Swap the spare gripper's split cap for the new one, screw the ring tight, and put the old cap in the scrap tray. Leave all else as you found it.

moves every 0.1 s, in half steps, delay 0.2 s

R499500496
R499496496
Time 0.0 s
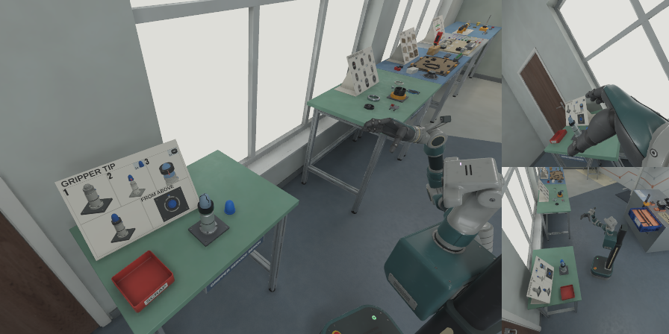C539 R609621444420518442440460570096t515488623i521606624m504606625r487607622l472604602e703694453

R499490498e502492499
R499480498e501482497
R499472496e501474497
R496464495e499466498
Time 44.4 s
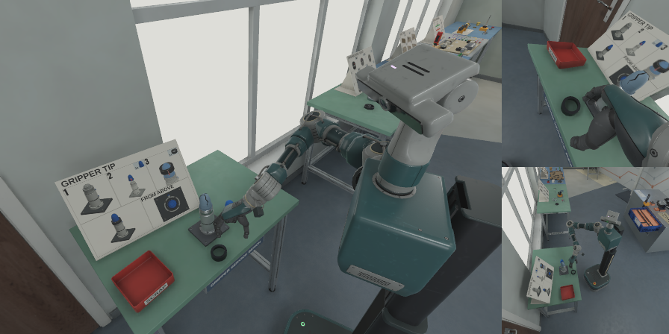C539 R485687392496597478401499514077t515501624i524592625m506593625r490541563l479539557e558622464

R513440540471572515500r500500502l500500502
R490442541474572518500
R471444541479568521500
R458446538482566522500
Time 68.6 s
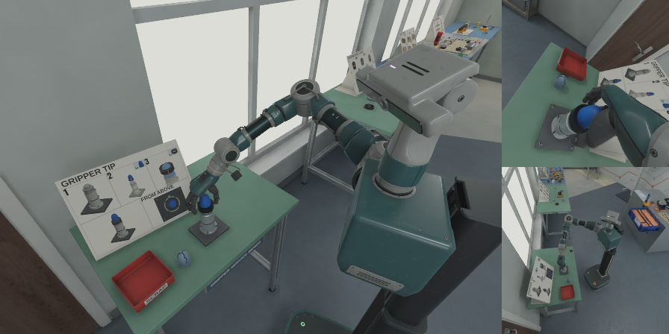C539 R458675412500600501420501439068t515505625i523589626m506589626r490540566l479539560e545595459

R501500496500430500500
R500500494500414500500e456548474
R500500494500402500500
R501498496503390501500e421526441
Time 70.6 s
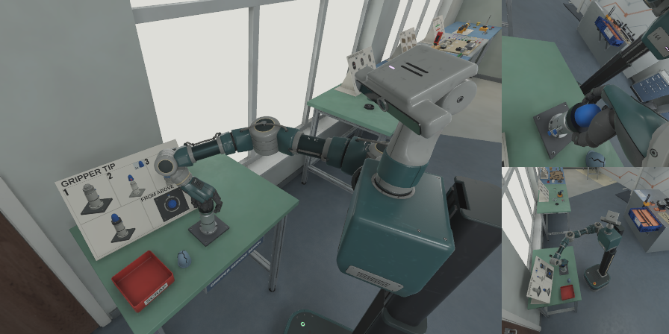C539 R459675411500600500598500481057t515509625i523582626m507581626r490540566l479539560e511609426

R503498497500506500500t500506499i500498499m500497499
R499498498500532500500t501519499i499493499m500492498r500500497l500501498e501502502
R497500499500562500500t502529496i499488498m499489496l501500497
R498500501501590502500t503529495i499486497m499488496r500500497l501501497
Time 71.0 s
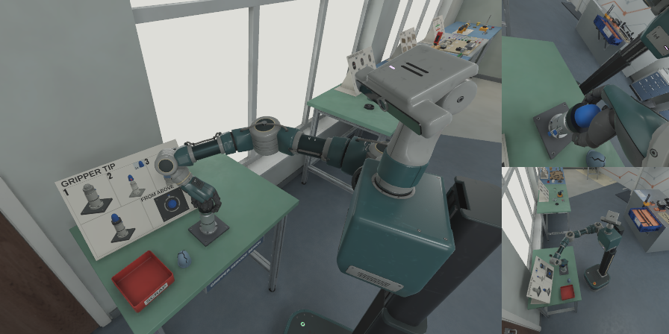C539 R459675411500600500597500477052t514509624i524577625m506575625r490540566l478539560e511609426

R500498500500610500500t504530495i499482497m500485496r500500497l501501498e549508569
R500498500500618500500t504528495i498483497m500486496r500500497l501500498
R500498500500620500500t505528495i498484497m500487497r500500497l500500498e577500587
R500498500500622500500t505526496i498486498m500489497r500500497l500500498
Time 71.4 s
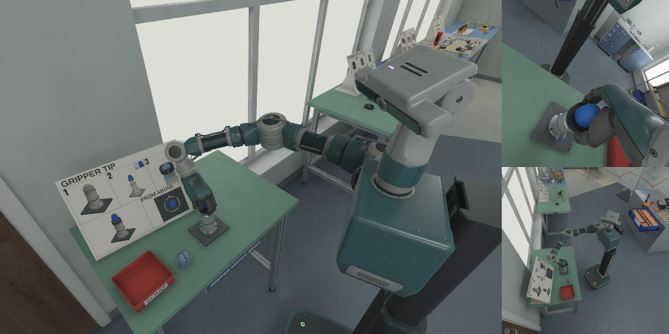C539 R458675411500600501560501420049t513511625i524577625m506574625r490540562l479540556e517611436

R502496499498620501500t506524496i499487498l500500498e591484576
R504496499499610503500t506523497i499488498m500490497r500501498l500501498
R506498498501602502500t506521497r500501498l500501498
R507498496499588503500i498489498m500491497
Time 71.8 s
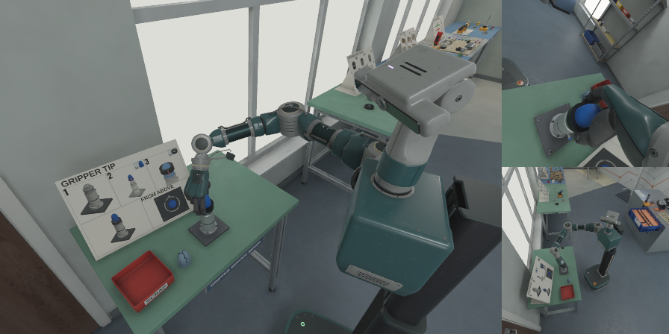C539 R457676411501600501477501403049t513511624i524577626m506574625r490540559l479540553e535609453

R508496493498568501500t507520498m500491498r500501499l500501499e525454513
R508498491500554500500l500501499e506434498
R508498491500550500500e495428489
R508498491500548500500r499501499
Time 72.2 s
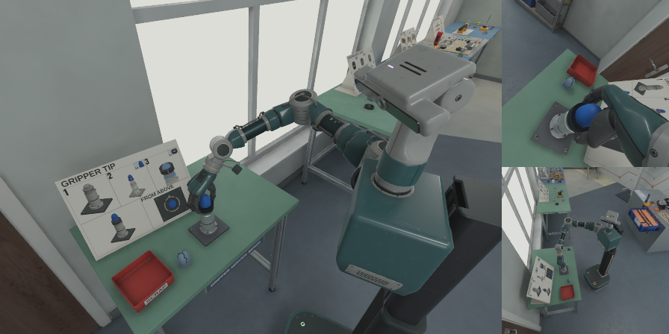C539 R457676412500600501423501436050t513511624i523577625m506574625r490542557l478542551e545597460

R510498491500548500500e486446481
R509498489499546498500e496484495
R509500489499546498500e505526509
R509498489500548500500t509520498i499488498r500501500e509546514
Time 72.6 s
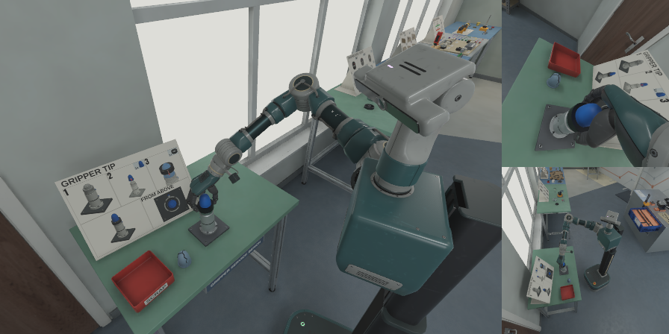C539 R458675413500600501407501463050t512511624i523577625m506575626r490542556l478542551e544586457

R507498489500548500500e503546510
R507500489500560500500i499487498m500489497e487536498
R507500489500584500500e466524484
R507500489500602500500e444518467
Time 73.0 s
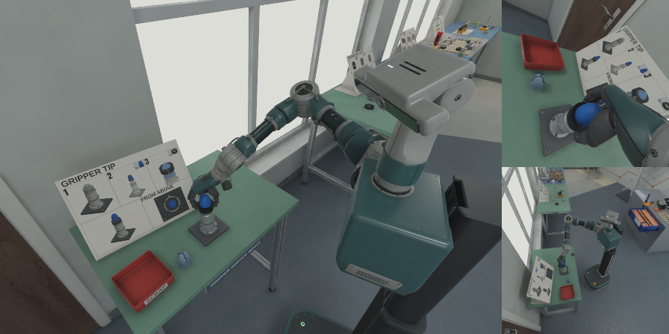C539 R458675413501600500400501498050t514512625i523578626m506575626r490543556l478542551e545593459

R505500490500610500500e429516453
R503500491499616498500e421518443
R503500489499620498500t504519497i499486498e422526437
R501500489502620499500e427532433
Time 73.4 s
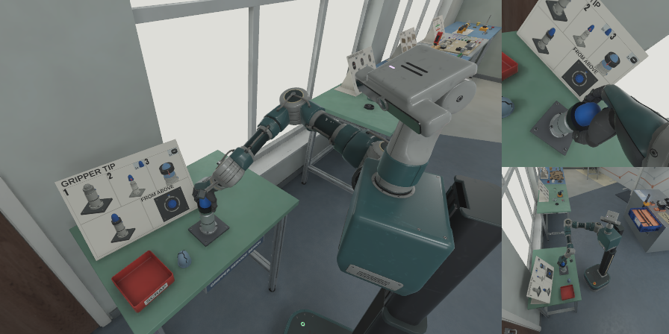C539 R459675414500600500426500568050t516512625i523578626m505575625r490543556l478542551e535597453

R501500489502618499500e435538432
R501500489499618498500
R500500492499620498500
R500500492500614500500e456484438
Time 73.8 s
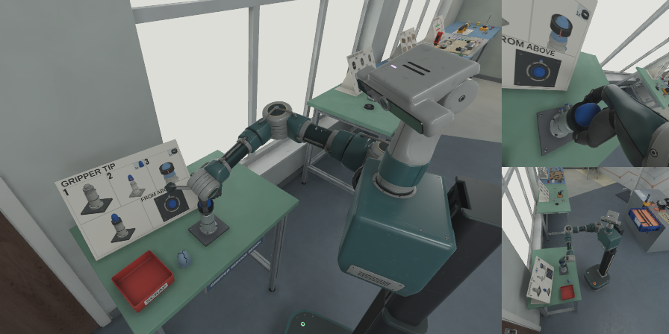C539 R460675413500600500517500599050t515511625i523578626m506574625r490543556l478542551e518606437

R500500494500596500500
R499498496500570500500t502521497
R499498498500536500500
Re488466481
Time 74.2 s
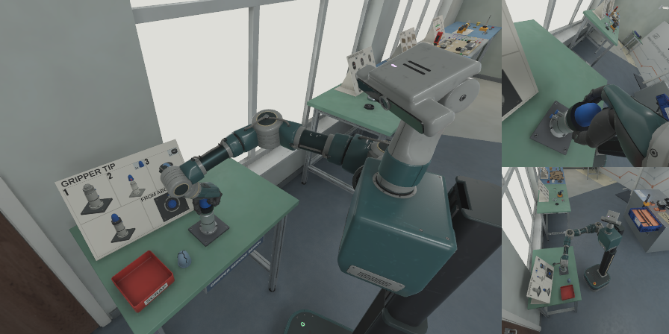C539 R460675411501600500576499564049t516511624i523578626m506574625r490543556l478542551e512606428

hold
hold
Rt502513499i499492499m500494498
R500500500500498500500t500502500i500499500m500499500e496490495
Rt500499500i500501500m500501500e496492495
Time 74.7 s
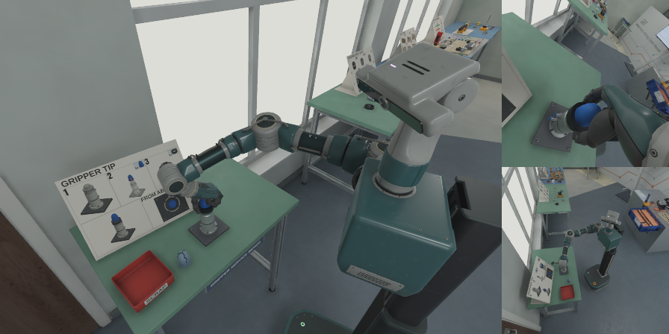C539 R460675411501600500579499561050t515511624i523577626m506574625r490543556l478542551e511607428

R499498498500494500500t500499500i500502500m500502500
R499500498500468500500t500499500i500502500m500502500e501482504
R500500500501438502500t500498500i500503500m500502500
R500498500501410502500t500494500i500507500m500510500r500499502l500499502
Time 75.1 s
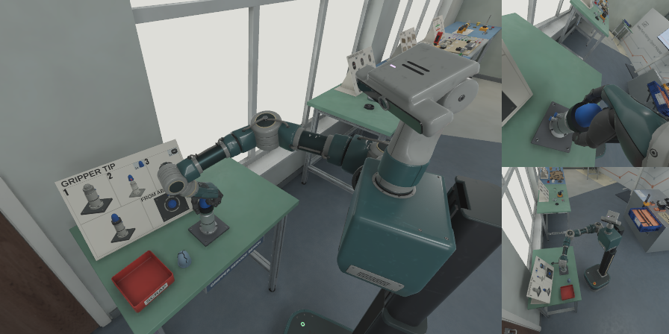C539 R460676412501600500573499569055t515509624i523580626m505577625r490543556l478542551e512604428

R499498498500390500500i500508500m501514500r500497504e526462536
R499498498500382500500t500498500m501510500r500498506l501498505
R500498500500382500500t500501500m501503500r500499504l501499503
R498498501500382500500
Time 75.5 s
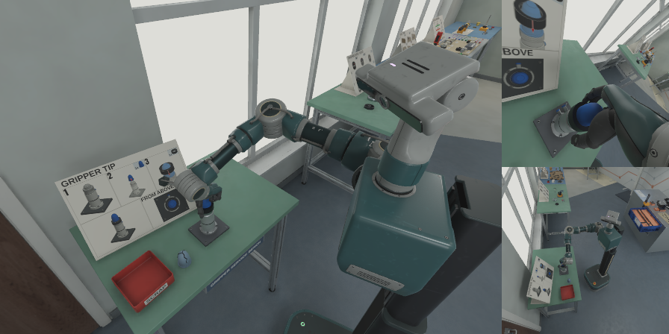C539 R459676412500600500516500599069t515504624i523587626m506588626r490541559l478541553e515598433

R499498498500382500500m500499500r500500502l501499503e566476565
R499498496501382502500r500500502
R498498494501382502500r500500502e572486557
R498500494500388500500r500500502l500500502
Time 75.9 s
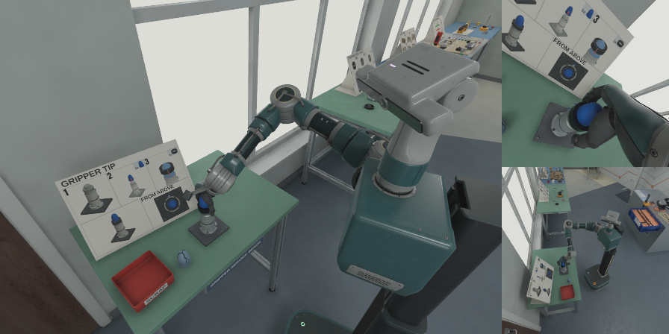C539 R459676412501600501426500567069t515505624i523589626m506589626r490540564l479539558e531591449

R496498495498396501500r500500502e554482533
R497498497498416501500
R497496497499438503500e513476502
R499498496499452503500r500500501
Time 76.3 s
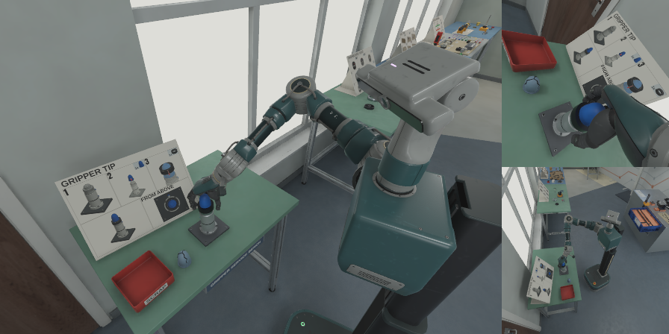C539 R459676412502600501400502497069t515505624i523589626m506589626r490540566l479539559e542587456

R499500496500458500500
R499500496500458500500e497496497
R497498497500456500500e509534514
R499500496500454500500e522570529
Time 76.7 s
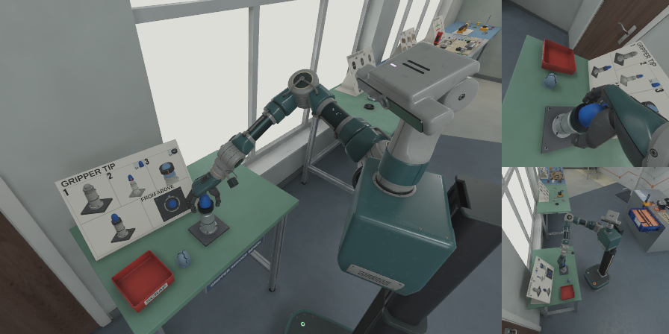C539 R459676412501600501405501468069t515505624i523589626m506589626r490540566l479539560e542583455

R501500497500450500500
R504500499500448500500
R503498495501448502500
R501498496503438501500
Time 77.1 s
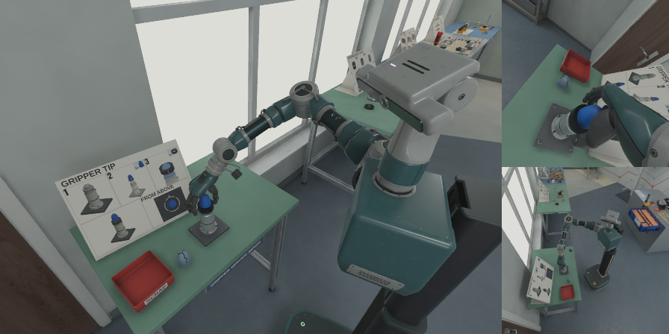C539 R458676411501600500422501437069t515505624i523589626m506589626r490540566l479539560e544594459

R499500496502422499500
R499500496500408500500e445542465
R501500496500394500500
R503500495500384500500
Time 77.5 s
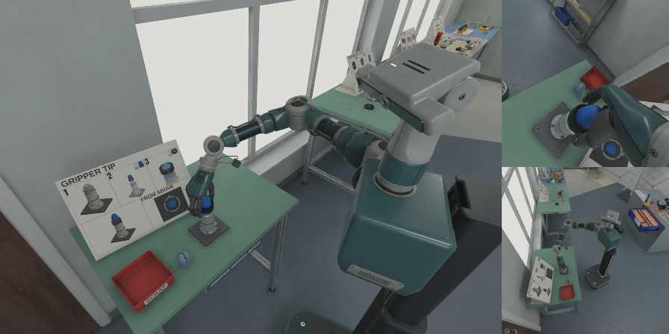C539 R458676411500600501471501404069t515505624i523589626m506589626r490540566l479539560e538607456

R505502494502380499500e406512414
R505500496502380499500
R506498498502380499500
R508500498502384499500e440492414
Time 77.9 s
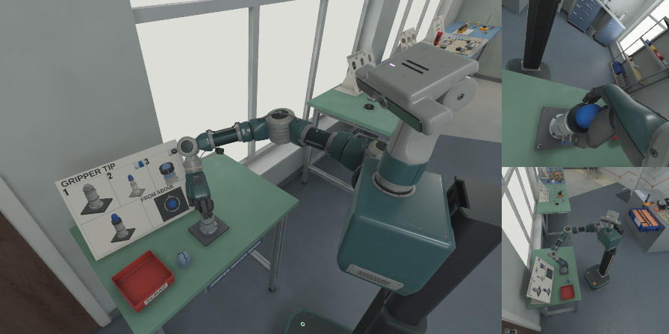C539 R458676411500600500545500411069t515505624i523589626m506589626r490540566l479539560e525611444

R506500498504400501500e456484434
R504496499504420501500
R503498501504454501500
hold
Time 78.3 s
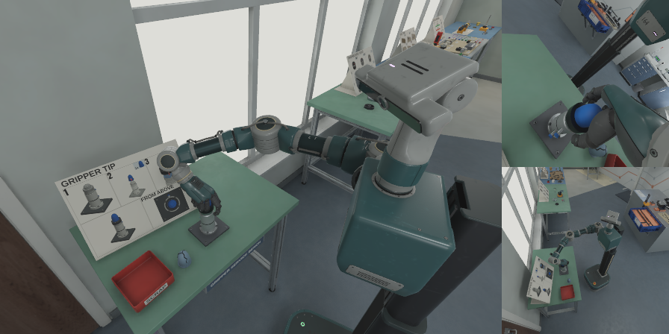C539 R459676410500600499595499469069t515505624i523589626m506589626r490540566l479539560e512609428

R502500499
R501500497502500499500
hold
hold
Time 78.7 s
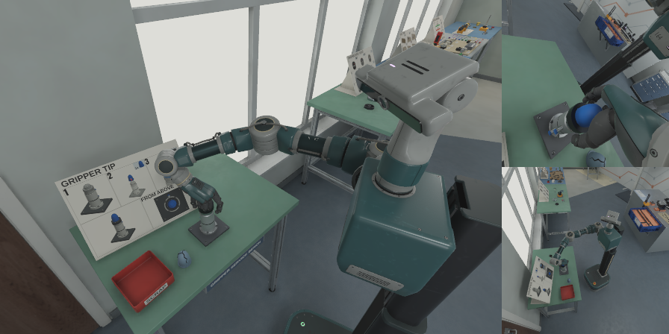C539 R459676411500600500598500482069t515505624i523589626m506589626r490540566l479539560e511609426

Rt500502500i500499500m500497500
R504498499500502500500t500508500i500493500m500492500
Rt500512500i500489500m500488500
Rt500505500i500489500m500490500
Rt501498500i500496500
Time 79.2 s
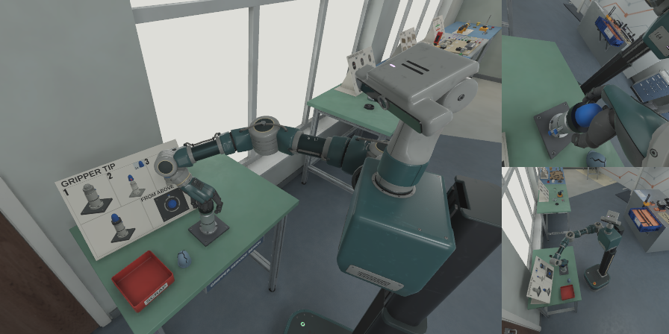C539 R459676411501600500598499481063t515508624i523586626m506585626r490540566l479539560e511609426

R503498497502506499500t501503500i500498499m500498499
R501498497501530502500t501517499i500494499m500494498r500500497l500500498
R499500496501560502500t502528496i499489498m500489497
R499500498500590500500t503530495i499487498m500488497r500500497l501500497e530510543
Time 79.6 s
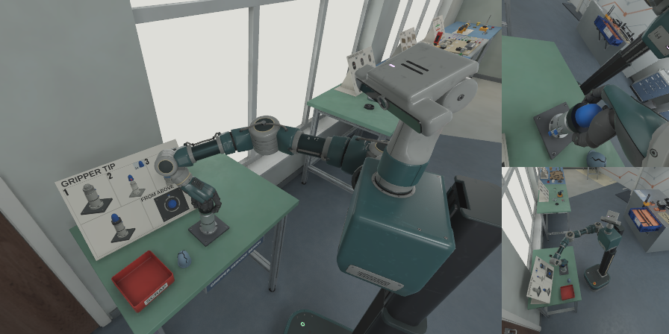C539 R459676411501600501597500477053t514509625i524578625m506576625r490540566l479539560e511609427

R499500498500610500500t504531494i498484497m499486496r500500497
R500498500500620500500t504530494r500500497l501501497e561504581
R500498500498622501500t505529495i498486498m500488497r500500497
R499498498498622501500t505528495r500500497l500500498e585494584
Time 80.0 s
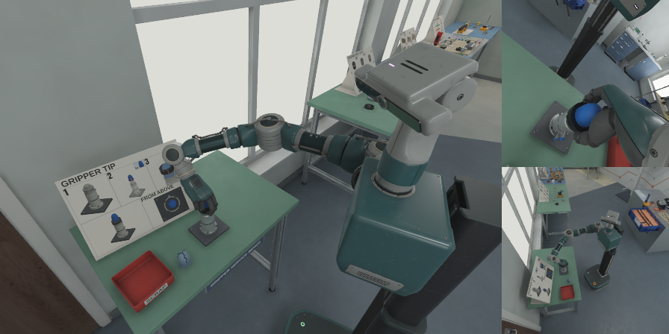C539 R458676411500600501569501427049t513511624i524577625m506574625r490540563l479539557e517610435

R501496497498620501500t506526496i499487498m500489497r500501497l500500498
R503496497501610502500t506524496i499488498m500490497l500500498e582474560
R505498496501602502500t506523497i499489499m500491498r500501498l500501498
R507498496498586501500t506521497i499490498
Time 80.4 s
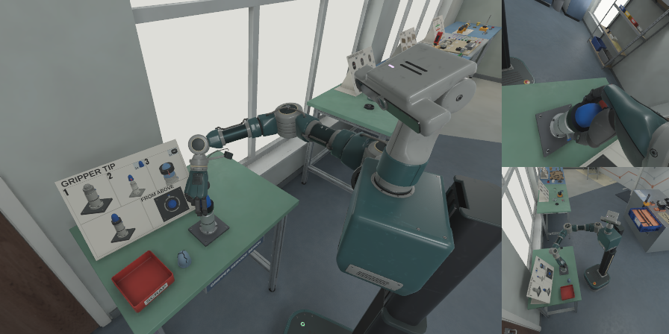C539 R458676411501600501487501401049t512511625i524577625m506574625r490540559l479540554e535609453

R508496493498566501500m500492498r500501499l500501499e525454513
R508498491500554500500t507520497l500501499e506434498
R507498489500550500500r499501499e492428488
R507498489500550500500t508520498r499501499e485426479
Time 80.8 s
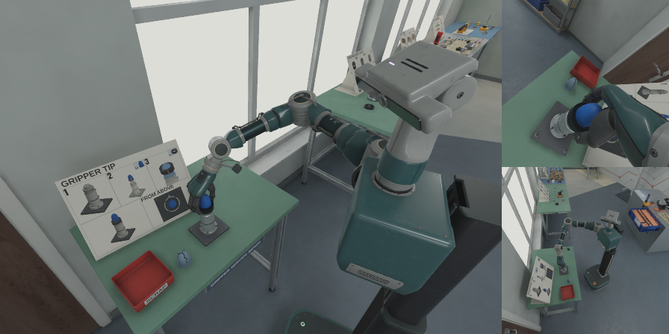C539 R458676412501600501431501428049t512511624i524577625m506575625r490541557l478541552e545600460

R507498489500548500500t508521497m500491497e483440478
R509498489499544498500e493476490
R509498489499544498500e504514505
R507498489500544500500t509522497i498488498m501489497e509542514
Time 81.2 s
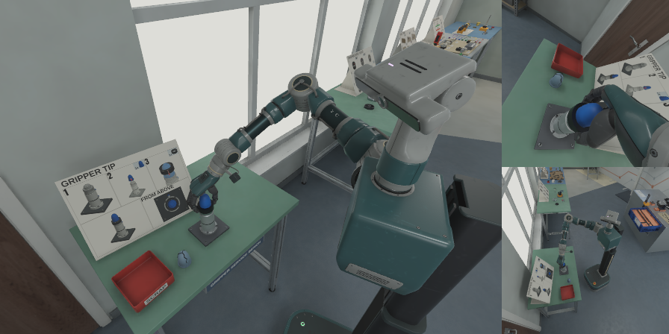C539 R458676413500600501409501458050t512511624i524577625m506575625r490542556l478542551e543585456

R507498489500544500500e509550516
R507498489500552500500
R507498489500574500500i499486498m500488497
R507498487500594500500e452522473
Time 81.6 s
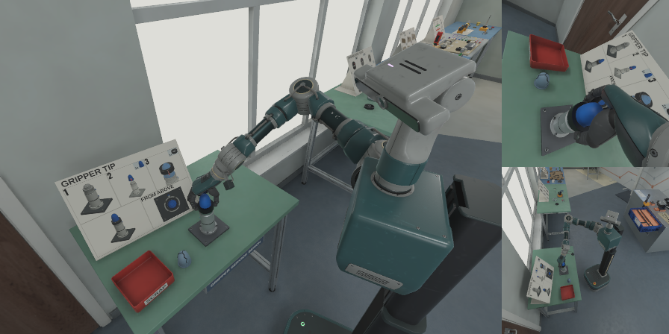C539 R458676413501600501401501489050t513512624i523578625m506576625r490542556l478542551e544591459

R505500488500608500500e435516460
R503500491500616500500e422520445
R503500491500618500500e422522438
R501500489500620500500e424526432
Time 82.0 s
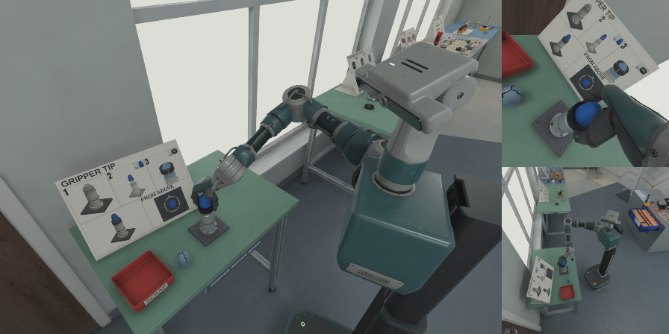C539 R459676413500600501421500561049t515512624i523579625m505575625r490542556l478542551e532597451

R501500489499620498500e433534433
R500498492499620498500t504521497m501490497e440534435
R500500492500620500500e449520436
R500500492500618500500e459514442
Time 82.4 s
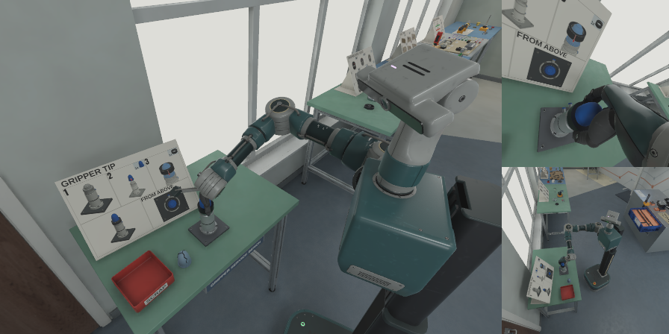C539 R460676413500600500486500599049t516512624i523578625m505575625r490542556l478542551e521602441

R500500494499602498500e466498450
R501500496499582498500
R499498498500550500500t502522497m500490498
Re491486484
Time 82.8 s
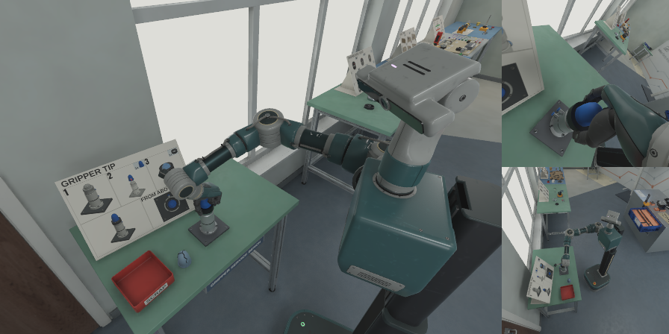C539 R460676412501600500569499572049t516512624i523578625m506575625r490542556l478542551e511605428

Re492480488
Re493482490
hold
hold
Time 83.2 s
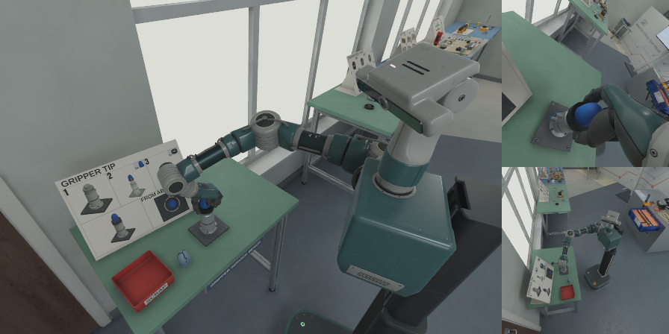C539 R460676411501600500579499561049t515511624i523578625m506574625r490542556l478542551e511605427

Rt502517498i499490499m500492498
R500500500503498501500t501507500i500496500m500497500
Rt500499500i500501500m500501500
R500500500500494500500t500499500i500501500m500501500
R500500500500470500500t500499500i500502500m500502500
R499498498500440500500t500499500i500502500m500502500e506458506
